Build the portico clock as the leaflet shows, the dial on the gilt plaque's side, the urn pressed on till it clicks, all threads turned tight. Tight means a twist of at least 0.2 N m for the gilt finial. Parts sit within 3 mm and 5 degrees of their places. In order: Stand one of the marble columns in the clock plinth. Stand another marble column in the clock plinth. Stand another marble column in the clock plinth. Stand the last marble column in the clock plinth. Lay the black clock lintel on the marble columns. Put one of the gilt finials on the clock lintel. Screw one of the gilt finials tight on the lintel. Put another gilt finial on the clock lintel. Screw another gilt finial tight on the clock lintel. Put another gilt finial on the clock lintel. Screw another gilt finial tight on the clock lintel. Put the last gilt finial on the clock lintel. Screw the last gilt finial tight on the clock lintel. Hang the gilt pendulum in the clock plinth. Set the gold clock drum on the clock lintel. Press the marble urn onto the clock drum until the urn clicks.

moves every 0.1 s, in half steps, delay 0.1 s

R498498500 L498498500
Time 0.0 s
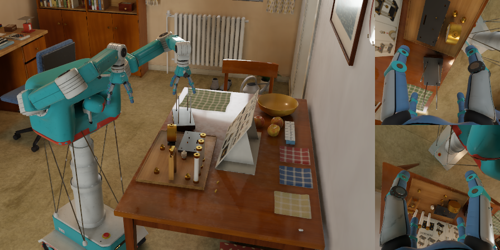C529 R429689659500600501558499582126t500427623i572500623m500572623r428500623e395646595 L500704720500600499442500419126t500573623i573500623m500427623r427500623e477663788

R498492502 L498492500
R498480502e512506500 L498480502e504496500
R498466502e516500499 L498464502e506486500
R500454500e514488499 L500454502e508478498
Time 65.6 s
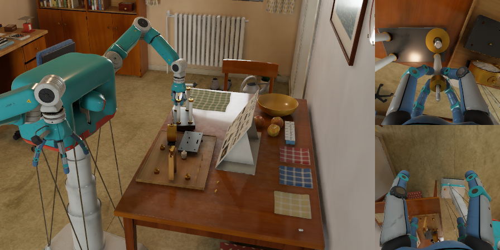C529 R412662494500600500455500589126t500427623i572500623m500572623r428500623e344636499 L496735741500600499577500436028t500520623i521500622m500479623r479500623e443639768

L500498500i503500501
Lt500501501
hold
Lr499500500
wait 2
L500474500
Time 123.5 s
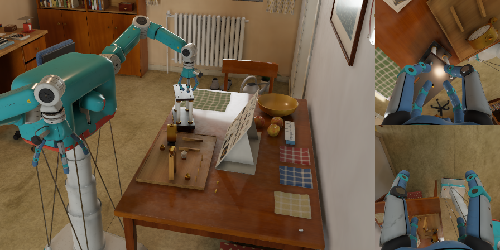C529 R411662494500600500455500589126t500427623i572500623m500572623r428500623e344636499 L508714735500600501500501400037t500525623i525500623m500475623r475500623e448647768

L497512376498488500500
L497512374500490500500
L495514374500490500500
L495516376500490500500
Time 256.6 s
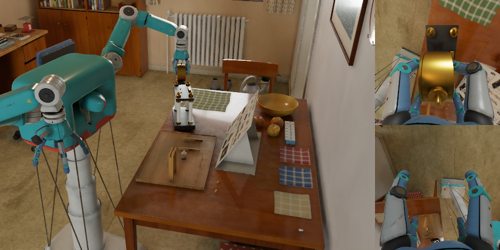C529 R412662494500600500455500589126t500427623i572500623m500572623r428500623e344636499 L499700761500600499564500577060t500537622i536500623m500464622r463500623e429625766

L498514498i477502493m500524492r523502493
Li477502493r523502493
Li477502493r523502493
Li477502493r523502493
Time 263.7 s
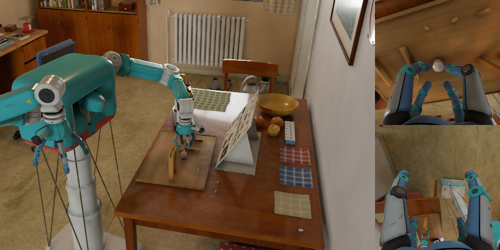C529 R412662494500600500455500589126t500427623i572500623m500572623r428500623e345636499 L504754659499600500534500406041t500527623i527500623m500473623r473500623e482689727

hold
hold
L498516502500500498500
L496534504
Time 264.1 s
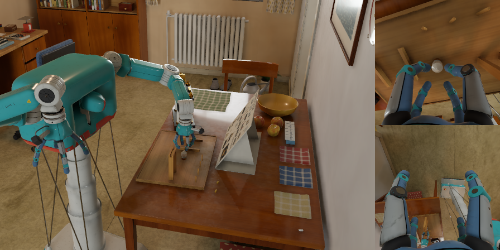C529 R412662494500600500455500589126t500427623i572500623m500572623r428500623e345636499 L504755659500600500534500406041t500527623i527500623m500473623r473500623e482690727

L496540504
L498534502
L498530500
L498526500
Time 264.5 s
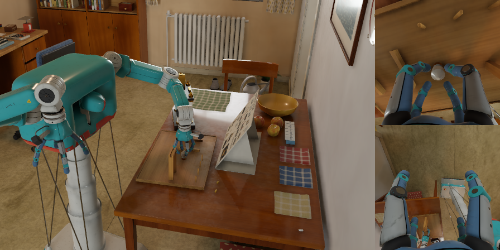C529 R412662494500600500455500589126t500427623i572500623m500572623r428500623e345636499 L503763659500600500533500406041t500527623i527500623m500473623r473500623e480694726

L498514500
hold
L500498500
Lt500496500i496500500m500504500r504500500
Lt500488500i488500500m500511500r512500500
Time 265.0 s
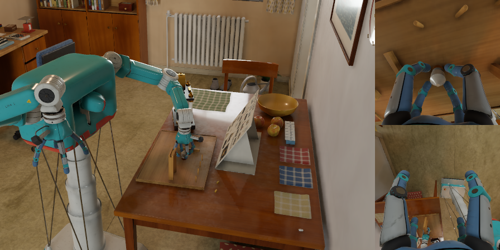C529 R412662494500600500455500589126t500427623i572500623m500572623r428500623e345636499 L503766659500600500534500406040t500527623i526500623m500474623r474500623e480695726

Lm500511500
Lt500493497i490500496m500510496r510500496
Lt500487492i479500488m500521488r521500488
Lt500480487i471500480m500529480r529500480
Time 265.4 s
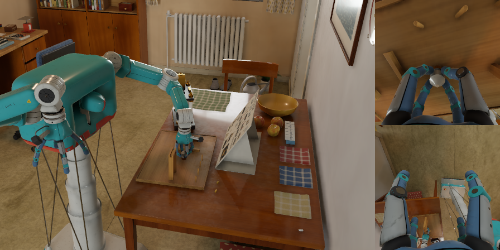C529 R412662494500600500455500589126t500427623i572500623m500572623r428500623e345636499 L503766659500600500534500406023t500518622i518500622m500482622r482500622e480695726

Lt500480487i471500480m500529480r529500480
Lt500479487i470500479m500530479r530500479
Li469500478m500531479r531500478
Lt500479486i469500477m500532477r531500477
Lt500478486i468500477r532500477
L498492500i467500476m500533476r533500476
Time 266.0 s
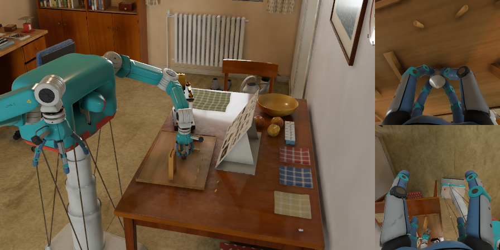C529 R412662494500600500455500589126t500427623i572500623m500572623r428500623e345636499 L503766659500600500534500406021t500517621i517500622m500482621r483500621e480695726

L498472504
L498446512500498498500
L499428538500488498500
L498418566500480500500
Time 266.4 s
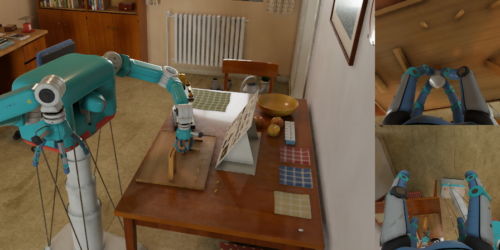C529 R412662493500600500455500589126t500427623i572500623m500572623r428500623e345636499 L503756663501600500537499407021t500517621i517500622m500482621r483500621e480690731

L495414582500476502500
L495414584500474500500
L497412584500474500500
L497412584500476502500
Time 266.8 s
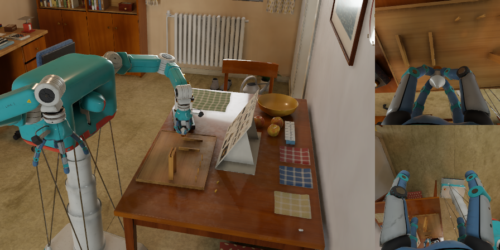C529 R412662494500600500455500589126t500427623i572500623m500572623r428500623e345636499 L502738681501600500553499415021t500517621i517500622m500482621r483500621e474675748

L497414586500476502500
L497416588500474500500
L495418588500474500500
L495422590500474502500
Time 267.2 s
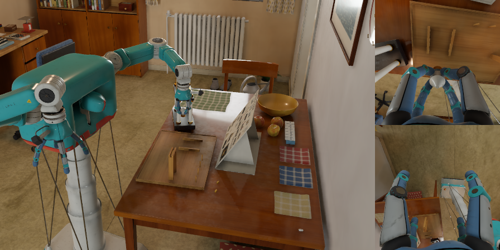C529 R412662494500600500455500589126t500427623i572500623m500572623r428500623e345636499 L501720700501600499568499427021t500517621i517500622m500482621r483500621e462658761

L498424594500474502500
L498426596500472500500
L498428598502470500500
L496430600502468500500
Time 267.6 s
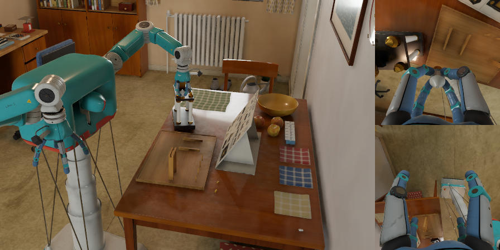C529 R412662494500600500455500589126t500427623i572500623m500572623r428500623e345636499 L500705720501600500582499443021t500517621i517500622m500483621r483500621e446639767

L496434602500468500500
L498438604500468500500e438446498
L498440604500468500500e448462498
L496442604500470500500
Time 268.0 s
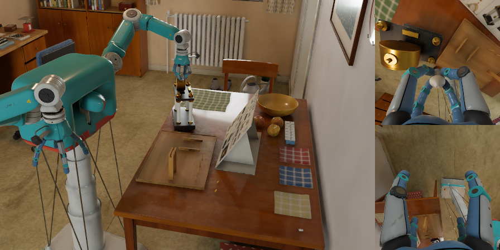C529 R412662494500600500455500589126t500427623i572500623m500572623r428500623e345636499 L500691742501600499593499464021t500517621i517500621m500483621r483500621e431626766

L496450594502472502500
L497458576502476502500
L498470554500484500500
L499480536500490500500
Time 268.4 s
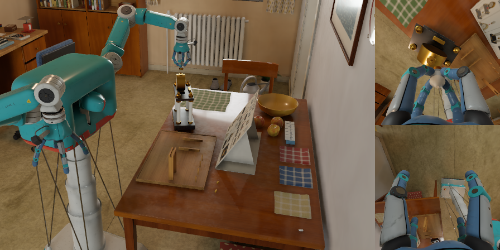C529 R412662494500600500455500589126t500427623i572500623m500572623r428500623e344636499 L499683759501600500598499481021t500517621i517500621m500483621r483500621e426622765

L499488518
hold
hold
hold
L498518500
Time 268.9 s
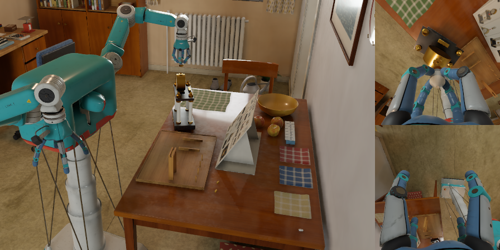C529 R412662494500600500455500589126t500427623i572500623m500572623r428500623e344636499 L499682761500600500598500483021t500517621i517500621m500483621r483500621e426622765

L498538500
L500540500
L500530500
L500520500
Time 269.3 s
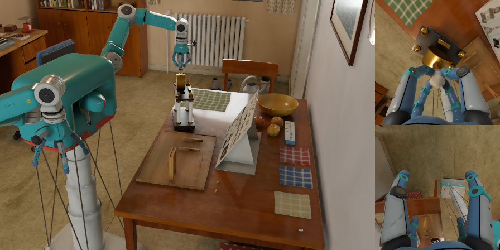C529 R412662494500600500455500589126t500427623i572500623m500572623r428500623e344636499 L499689761500600500598500482021t500517621i517500621m500483621r483500621e427623765

L498514500
hold
L500500500
hold
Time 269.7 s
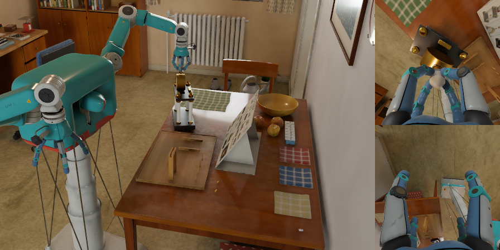C529 R411662494500600500455500589126t500427623i572500623m500572623r428500623e344636499 L499692761500600500598500483021t500517621i517500621m500482621r483500621e428623765

hold
L500498500
L500502500
L500508500
L500510502i467501475m500533475r533501475
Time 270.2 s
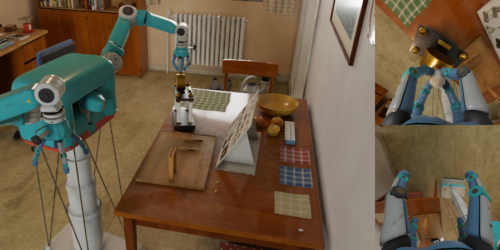C529 R411662494500600500455500589126t500427623i572500623m500572623r428500623e344636499 L499693761500600500598500483021t500517621i517500621m500482621r483500621e428624765

L498510500
L500514500
L500518502
L500522502
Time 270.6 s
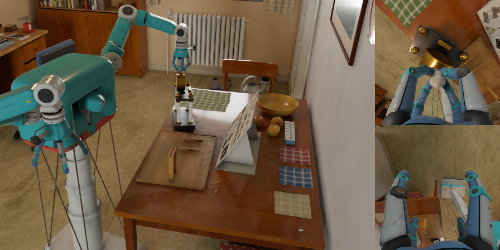C529 R411662493500600500455500589126t500427623i572500623m500572623r428500623e344636499 L499693761501600500598499483021t500517621i517500621m500483621r483500621e428624765

L500524502500500502500t500477485m500533476
L502500502500500500500
hold
hold
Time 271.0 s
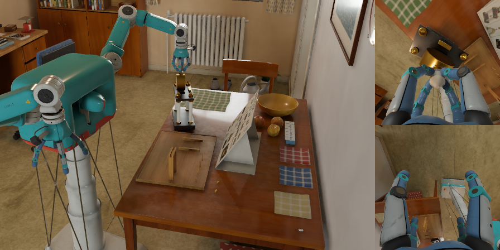C529 R412662494500600500455500589126t500427623i572500623m500572623r428500623e344636499 L499693761501600500598499483021t500517621i517500621m500483621r483500621e428623765

hold
hold
hold
L500498502
hold
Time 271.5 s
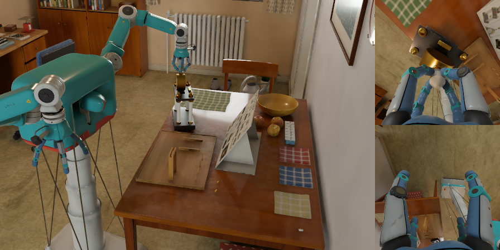C529 R411662494500600500455500589126t500427623i572500623m500572623r428500623e344636499 L499693761501600500598499483021t500517621i517500621m500483621r483500621e428623765

hold
hold
hold
L500498500
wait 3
Lt500487493i480500489m500521489r520500489
Lt500499499i498500499m500502499r502500499
Lt500501500i501500500m500499500r499500500
Lt500502500i502500500m500498500r498500500
Lt500503500i503500500m500497500r497500500
Lt500507500i507500500m500494500r494500500
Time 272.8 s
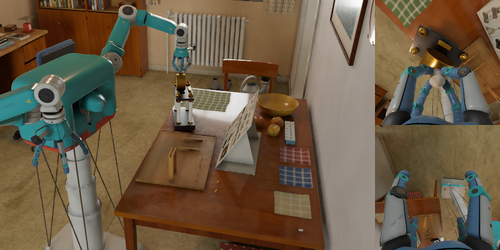C529 R411662494500600500455500589126t500427623i572500623m500572623r428500623e344636499 L499693761501600500598499483026t500519622i520500622m500480622r480500622e428623765

Lt500507501i508500501m500492501r492500501
Lt500506501m500493501
Lm500496501
Lt500502501
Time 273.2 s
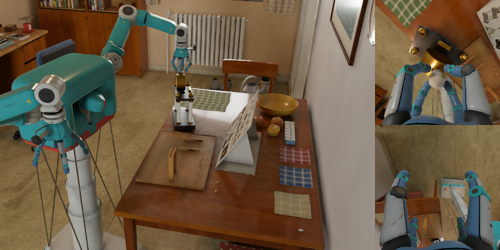C529 R412662494500600500455500589126t500427623i572500623m500572623r428500623e344636499 L499693761501600500598499483041t500527622i527500623m500472623r473500623e428623765

hold
Li501500500
Lt500501500
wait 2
L498476500500500502500t500508500i508500500m500492500r492500500
L498454498t500516500i516500500m500484500r483500500
L495432484t500522500i522500500m500478500r477500500
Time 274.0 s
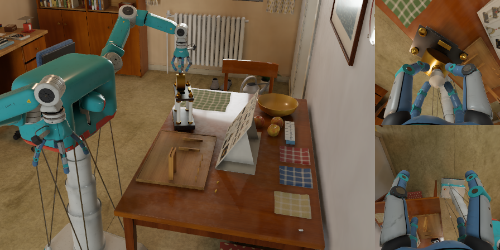C529 R412662494500600500455500589126t500427623i572500623m500572623r428500623e344636499 L499690761500600500598500483050t500532623i531500623m500469623r469500623e427623765

L491424464r482500500
L481444433t500509500i511500500m500489500
L475472407
L472488403
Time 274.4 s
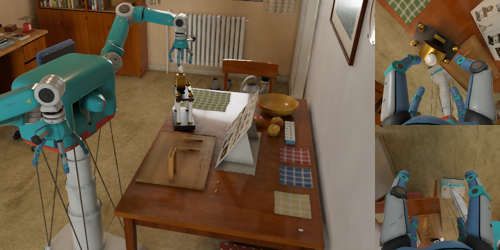C529 R411662494500600500455500589126t500427623i572500623m500572623r428500623e344636499 L496678751500600500598500483088t500551623i550500623m500450623r449500623e425620764

L477490413
L482492437
L488496458
L493498480
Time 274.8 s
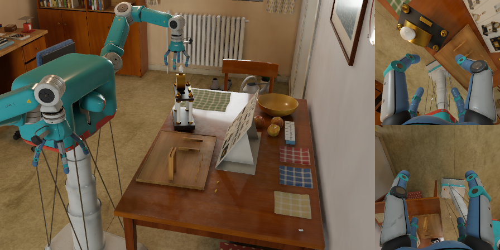C529 R412662494500600500455500589126t500427623i572500623m500572623r428500623e344636499 L492676734500600500598500483089t500552623i551500623m500449623r448500623e426620763

L498498494
hold
hold
hold
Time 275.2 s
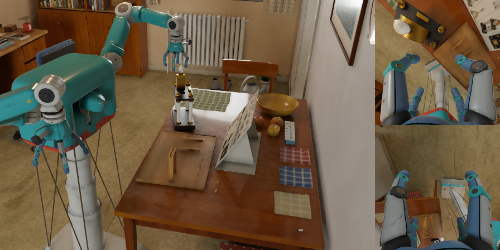C529 R411662494500600500455500589126t500427623i572500623m500572623r428500623e344636499 L491676732500600500598500483089t500552623i551500623m500449623r448500623e426620763

hold
hold
hold
hold
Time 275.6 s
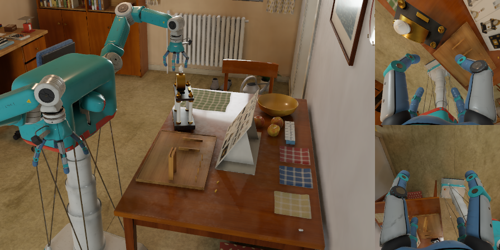C529 R411662494500600500455500589126t500427623i572500623m500572623r428500623e344636499 L491676732500600500598500483089t500552623i551500623m500449623r448500623e426620763

hold
hold
hold
hold
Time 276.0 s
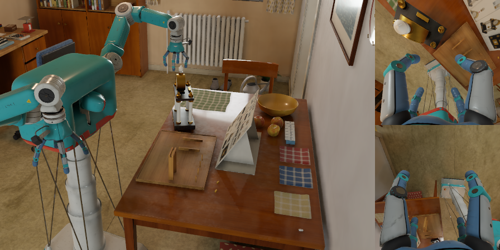C529 R411662494500600500455500589126t500427623i572500623m500572623r428500623e344636499 L491676732500600500598500483089t500552623i551500623m500449623r448500623e426620763

done
